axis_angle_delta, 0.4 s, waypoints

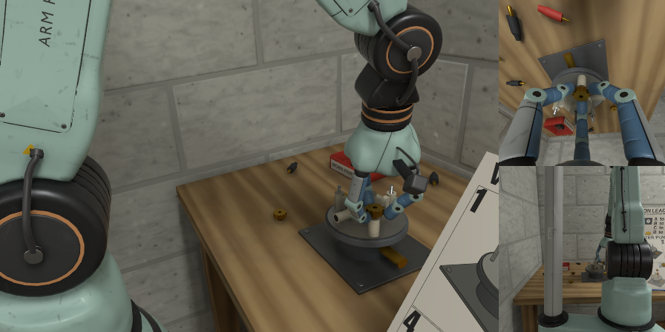R 377 70 108, 5 19 -98, -82 57 7, 24, tips 0 -22 147, 17 10 147, -16 10 147. Base. Camera 119 -375 421, 16 89 -42, 97 -21 -9

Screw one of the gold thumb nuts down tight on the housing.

position: 0.0 0.0 0.0; rotation: 0.04 0.19 -0.98 53.7; gripper: 0.5; thumb: 0.0 2.4 -1.1; index: -2.6 -1.5 -1.7; middle: 2.6 -1.6 -1.8
base: 0.0 0.0 0.0
